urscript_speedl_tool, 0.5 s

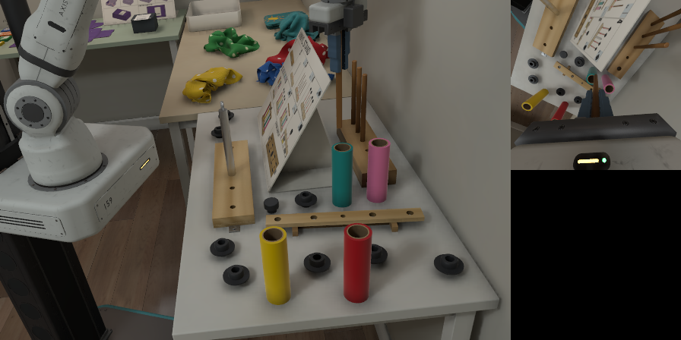R 133 312 868, 1 100 0, 75 -1 66, 11. Camera 623, -5 53 85, 100 9 0

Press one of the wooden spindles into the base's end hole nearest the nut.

speedl(in_tool([0.124, -0.244, 0.080, 0.00, 0.01, -1.04]), a=5)
rq_move(254)
